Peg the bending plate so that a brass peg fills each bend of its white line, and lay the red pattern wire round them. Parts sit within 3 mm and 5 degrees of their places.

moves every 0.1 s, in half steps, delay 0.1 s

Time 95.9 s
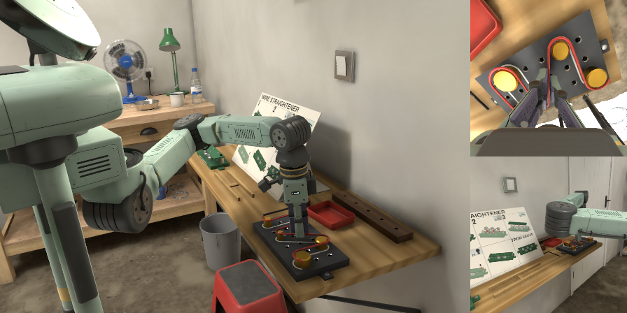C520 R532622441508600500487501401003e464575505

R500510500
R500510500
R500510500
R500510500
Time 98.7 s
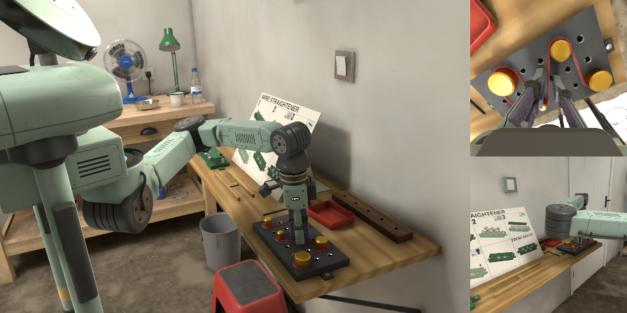C520 R532625441508600500486501401014e464577505

R494430498
R486420495500500500526
R473424488
R465438486
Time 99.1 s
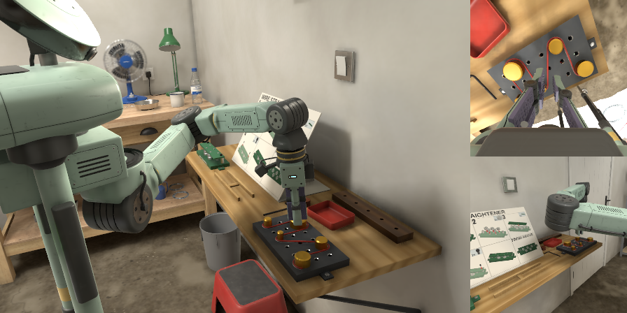C520 R529610440508600500486501401016e464570504

R469456488
R478474493
hold
hold
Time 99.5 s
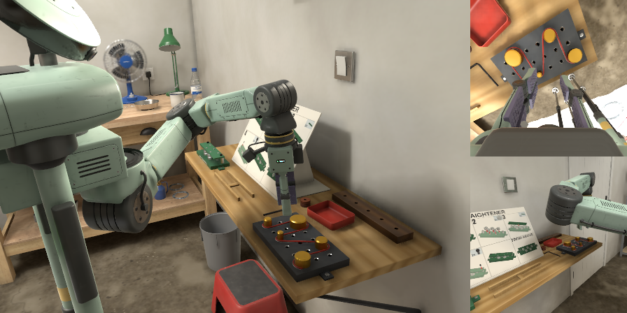C520 R524601438508600500486501401040e461565503

hold
R500500500
hold
hold
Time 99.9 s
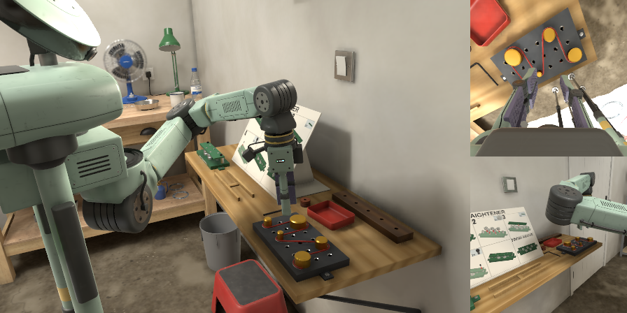C520 R524601438508600499486501401040e461565503

hold
hold
hold
hold
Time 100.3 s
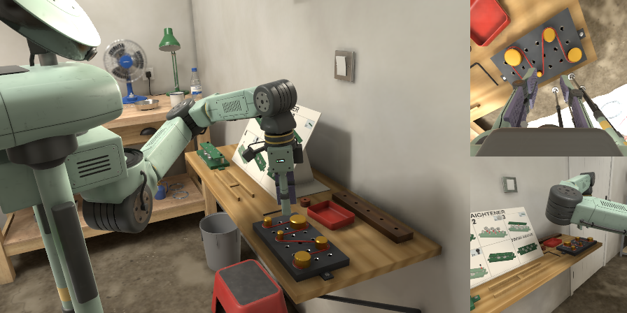C520 R524601438508600499486501401040e461565503

hold
hold
hold
hold
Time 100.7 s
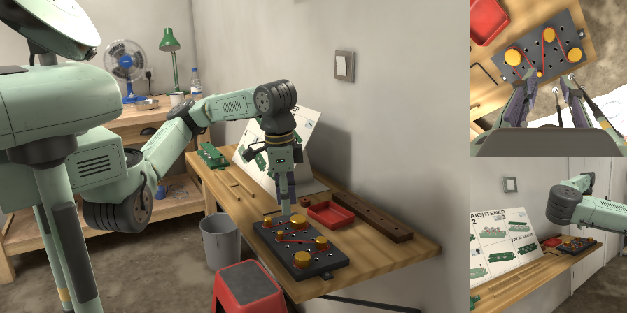C520 R524601438508600500486501401040e461565503

done
